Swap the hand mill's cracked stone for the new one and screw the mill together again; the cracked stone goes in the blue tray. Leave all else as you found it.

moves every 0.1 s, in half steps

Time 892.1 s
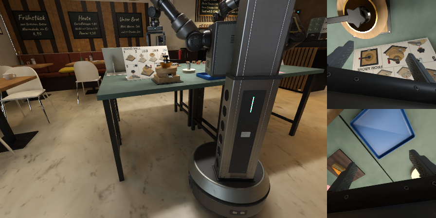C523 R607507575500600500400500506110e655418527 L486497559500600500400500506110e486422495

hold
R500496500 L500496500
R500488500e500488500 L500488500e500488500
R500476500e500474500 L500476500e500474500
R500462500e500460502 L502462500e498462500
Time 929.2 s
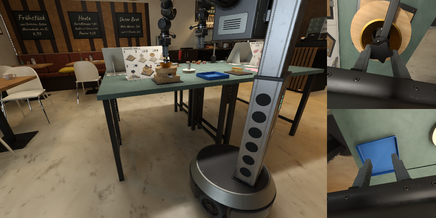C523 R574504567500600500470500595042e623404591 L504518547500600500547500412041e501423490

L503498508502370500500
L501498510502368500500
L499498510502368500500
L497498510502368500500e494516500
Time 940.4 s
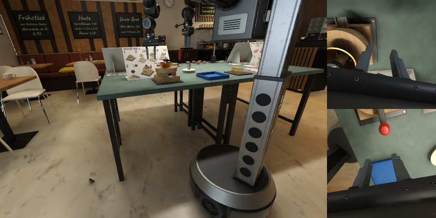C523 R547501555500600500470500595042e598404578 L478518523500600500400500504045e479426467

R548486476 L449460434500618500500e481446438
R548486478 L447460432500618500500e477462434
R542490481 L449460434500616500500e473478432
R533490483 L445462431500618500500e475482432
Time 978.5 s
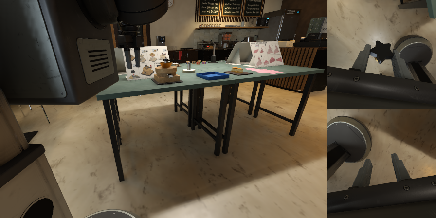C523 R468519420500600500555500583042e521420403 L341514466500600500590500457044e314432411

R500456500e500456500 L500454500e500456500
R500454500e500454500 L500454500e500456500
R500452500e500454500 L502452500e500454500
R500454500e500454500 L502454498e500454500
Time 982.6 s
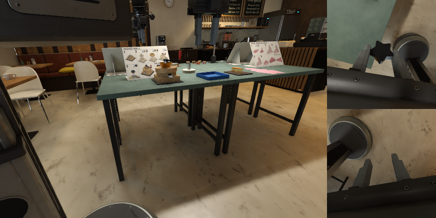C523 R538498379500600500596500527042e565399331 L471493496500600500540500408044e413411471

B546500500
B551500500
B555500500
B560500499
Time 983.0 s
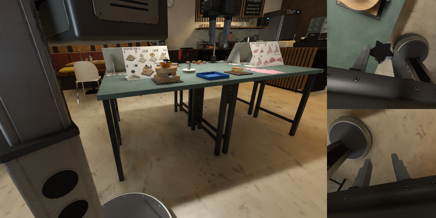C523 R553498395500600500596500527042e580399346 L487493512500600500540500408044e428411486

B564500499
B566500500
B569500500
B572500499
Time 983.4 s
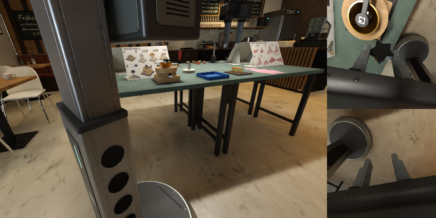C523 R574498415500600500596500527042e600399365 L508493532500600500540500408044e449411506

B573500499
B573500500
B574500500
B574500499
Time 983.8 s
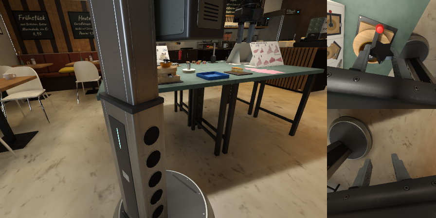C523 R597498437500600500596500527042e623399387 L531493554500600500540500408044e472411528

B574500499
B572500500
B569500500
B567500499
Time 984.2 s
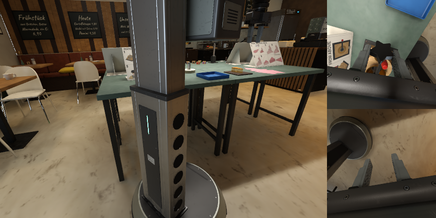C523 R619498458500600500596500527042e645399408 L553493576500600500540500408044e494411550

B565500499
B562500500
B558500500
B553500500
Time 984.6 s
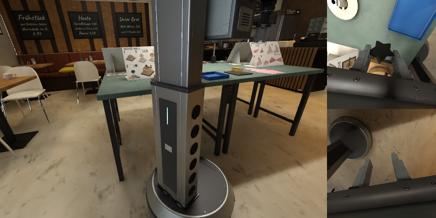C523 R638498476500600500596500527042e665399427 L572493594500600500540500408044e514411568

B548500500
B543500500
B538500499
B532500499
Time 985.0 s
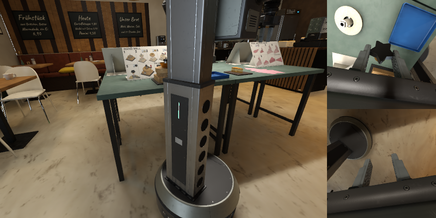C523 R651498489500600500596500526042e678399440 L585493606500600500540500408044e527411581

B526500500
B520500500
B514500500
B507500500
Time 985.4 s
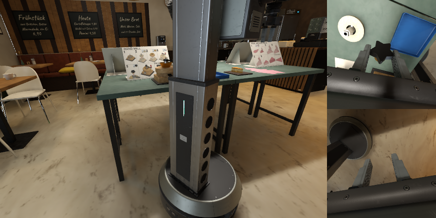C523 R657498494500600500596500526042e685399446 L591493611500600500539500408044e534411588

B502500502
B500500507
B500500515
B500500523
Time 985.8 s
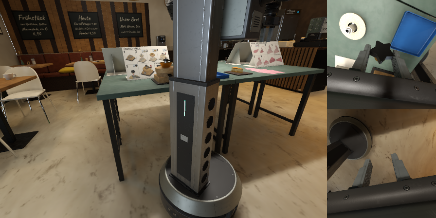C523 R655498496500600500596500529042e685399449 L586493612500600500542500409044e532411588

L498500502500498500500 B500500531
R498500502 L496500502 B500500539
B500500546
B500500552
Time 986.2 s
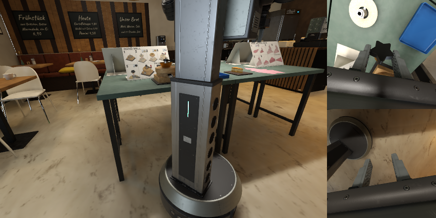C523 R648498508500600500591500541042e684399463 L565493614500600500554500416044e515411584

B500500557
R498500502 L498498500 B500500564
B500500568
B500500572
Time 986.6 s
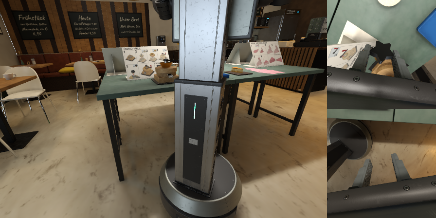C523 R633498525500600500582500557042e677399487 L532493613500600500569500427044e490411574

L498500498 B500500577
B499500581
L498500498 B499500583
L498498498 B500500584
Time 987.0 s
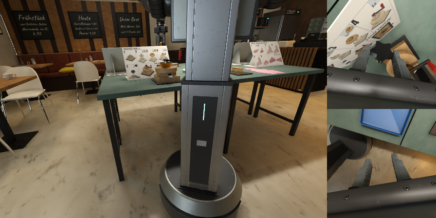C523 R611498541500600500566500575042e664399514 L491493602500600500584500446044e461411555

B501500585
B500500584
B500500583
B500500582
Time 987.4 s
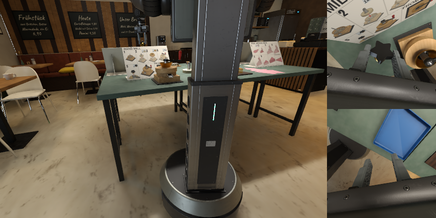C523 R585498551500600500545500589042e642399538 L453493581500600500595500469044e436411527

B500500581
B500500578
B500500574
B500500569
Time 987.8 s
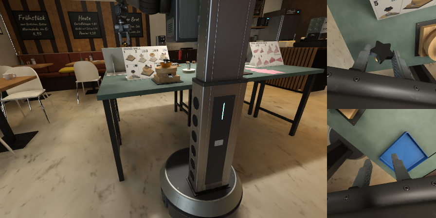C523 R559498555500600500523500597042e618399556 L425493553500600500600500491044e419411497

B500500564
B500500559
L502498500 B500500553
B500500547
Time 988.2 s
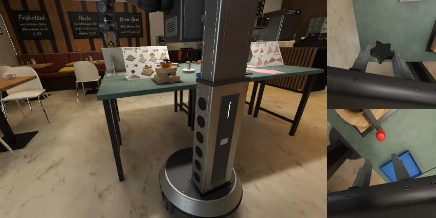C523 R540498554500600500506500600042e596399565 L408493529500600500600500508044e412411471

R502500500 L502500502 B500500540
B500500532
R504500502 L504498502 B500500525
B500500517
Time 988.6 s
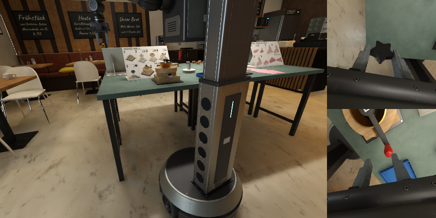C523 R530498552500600500497500600042e584399569 L401493516500600500599500517044e410411457

R504500500 L504498504 B500500509
hold
hold
hold
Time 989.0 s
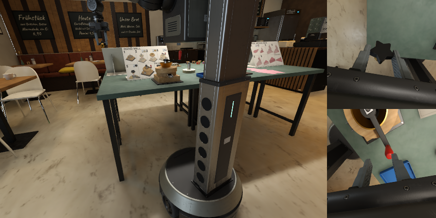C523 R530498552500600500496500600042e582399569 L400493515500600500598500518044e410411455

hold
hold
R480506496500492500500 L512516503508502501500
R458514497500484500500 L525534510518502503500
R432522493500474500500 L537556515530504504500
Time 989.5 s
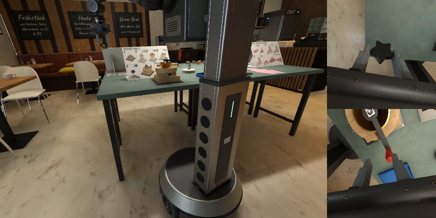C523 R526499551500600500492500600042e579400569 L403496516499600505599501517044e408413452

R416524491500468500500 L545568520538504505500
R424522492500470500500 L551574520542504503500
R442518493500476500500 L555572520542506503500
R470510498 L559570521542506503500
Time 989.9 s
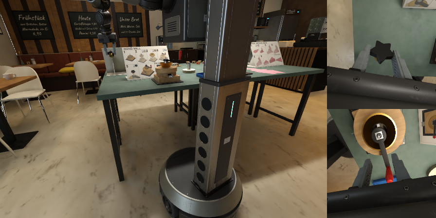C523 R512503550501600500472501596042e565404566 L412510520496595530599500514044e401425442

L559568521544506503500
L557570521544504503500e482578471
R502500500 L557570521544504503500e486582475
L557570519542506503500
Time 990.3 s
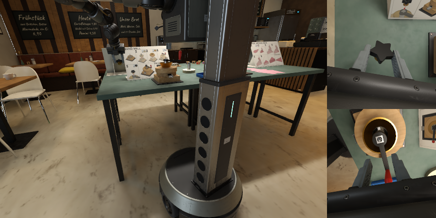C523 R511504550500600500471500596042e564405565 L423524524494583556599500511044e398440437

R500500500 L555570516544506501500
L555570516544506501500
R500500500502498500500 L555570516544504501500
L553572516542504501500
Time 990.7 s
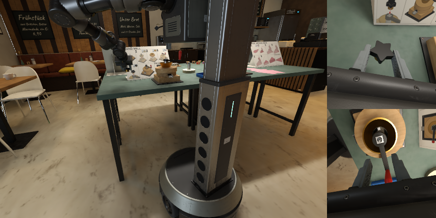C523 R511504550500600500470500596042e564405565 L434538528496564577600499507044e398462432

R500500500500500500500 L549574514540504503500
L535580509532502503500e535614513
L522578504522502504500
L510562501
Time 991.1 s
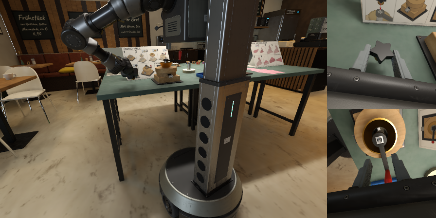C523 R510504550500600500470500596042e564405565 L441552530497547588600499505044e404484434

R502500500 L506544500
L500528502
L502522502500500500520
L500512500
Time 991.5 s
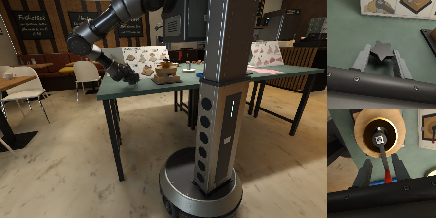C523 R511504550500600500470500596042e564405565 L442560531497545589600499504044e406490435

hold
hold
L500496500
L500478500
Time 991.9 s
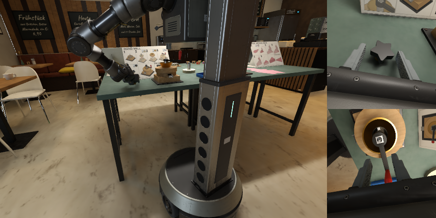C523 R511504550500600500470500596042e564405565 L442560531497545589600499504064e407490435

L500454500498500500500
L500428500490500499500
L502418500480500498500e468414501
L502424504472500498500e467394515
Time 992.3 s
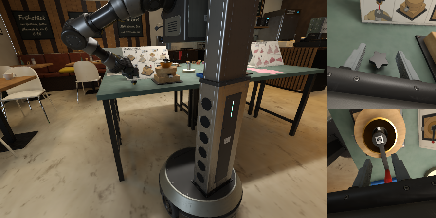C523 R511504550500600500470500596042e564405565 L442548531497550586600499504064e402480434

L500438504464502499500
L498452502460502499500
R500500500 L494456500458500501500
L494458498458498501500
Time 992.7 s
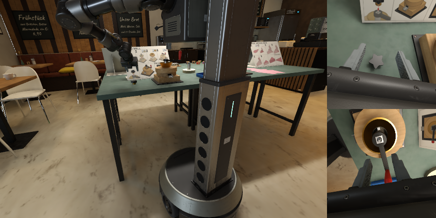C523 R511504550500600500470500596042e564405565 L442537531498569572600498504064e399459442

L494456498458498501500
L494458498458498501500
L494458498456500501500
L494456500456500501500e538408571
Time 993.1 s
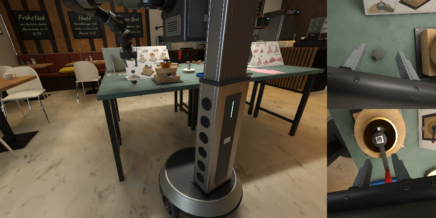C523 R511504550500600500470500596042e564405565 L441529531498586551600499504064e402440456

L496454500456500501500e541418565
L496454498458498501500e543426560
L498454496458498499500
L496454496458498499500
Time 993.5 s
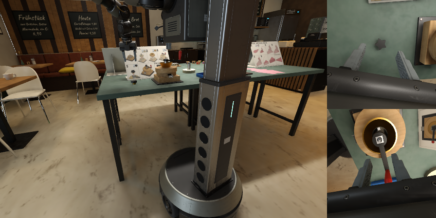C523 R511504550500600500470500596042e563405565 L440520530499597525600500505064e410425467

L498456498460500499500
L498462498466500501500
L500470498476500500500
L500482498486500501500
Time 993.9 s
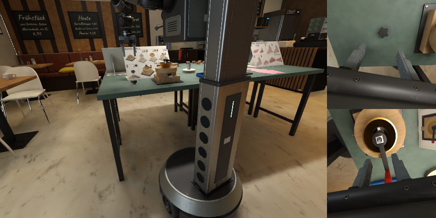C523 R511504550500600500470500596042e563405565 L440513530500600503600500505064e418418476

L498492500494500500500
hold
R500500500
hold
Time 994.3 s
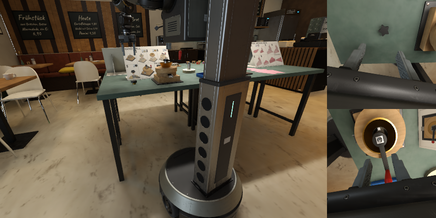C523 R510504550500600500470500596042e564405565 L439512530500600500600500505064e419418477

R504512500 L502500500
R506532502
R510552503
R510568503e487540513
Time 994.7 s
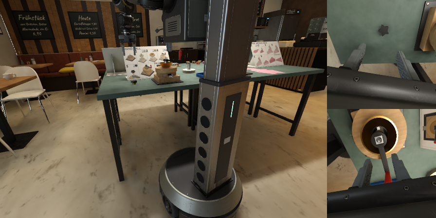C523 R512509550500600500470500596042e563408567 L440512530500600500600500505064e419418477

R510570503500498500500
R508564503
R504550500
R502540500
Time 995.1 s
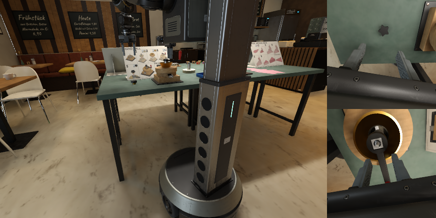C523 R513522551500600500470500595042e560417569 L440512530500600500600500505064e419418477

R500526500
hold
hold
hold
R500500500500500500460
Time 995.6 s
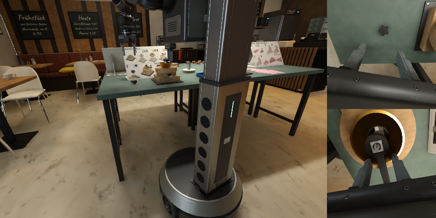C523 R513525551500600500470500595042e559419570 L440512530500600500600500505064e419418477

R500500500500500500460
R500500500500500500460
hold
R500498500500500500474
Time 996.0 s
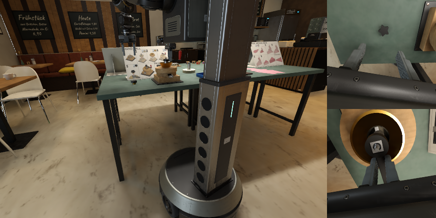C523 R513525551500600500470500595016e559419570 L440512530500600500600500505064e419418477

hold
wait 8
R500476500
R500452500 L504500500500500500540
R504430504 L524500504500500500540
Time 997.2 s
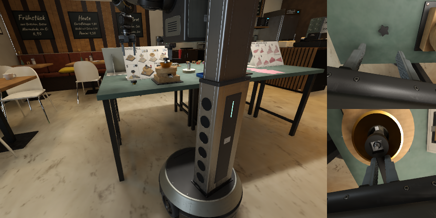C523 R513521551500600500470500595015e560416569 L440512530500600500600500505070e419418477

R511432511 L549500512500500500540
R530474532 L577500520
R550524556 L598500528e550496554
R561558571 L610502531e559496561
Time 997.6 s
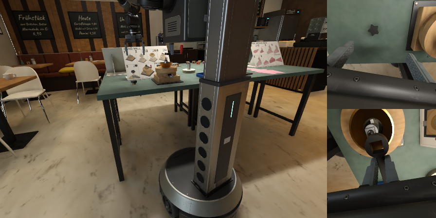C523 R518516556500600500469500595015e568413571 L453512533500600500600500505110e425418485

R561566571 L612504533e565500561
R559566569 L610504529
R559564567e557564537 L608502527
R559564567e563574537 L610500527
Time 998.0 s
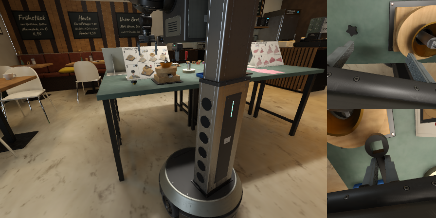C523 R529529571500600500469500595015e578423579 L474513540500600500600500505110e438418497

R559566567e562574531 L610500529
R559566569e556566523 L610502529
R559566571502502500500e557566519 L606502528
R559564567e555564514 L586502523
